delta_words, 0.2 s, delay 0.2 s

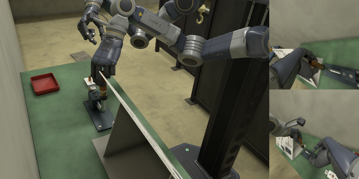R -124 360 828, 50 70 -51, -72 0 -70, 13, tips 15 27 124, 15 66 125, 6 44 74, -10 40 66, -21 39 60. L -89 419 643, 0 100 0, 40 0 92, 15, tips 16 -31 124, 24 -62 126, 4 -60 125, -10 -43 56, -22 -42 51. Base. Camera 607, 2 58 82, 100 -4 0

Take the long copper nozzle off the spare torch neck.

R right 0 close 1t500500500i500500500m500500499r500500499l500500500 L right 4 up 62 near 1 close 15t500481494i498513496m502509496r500500500l500500500 B500500500
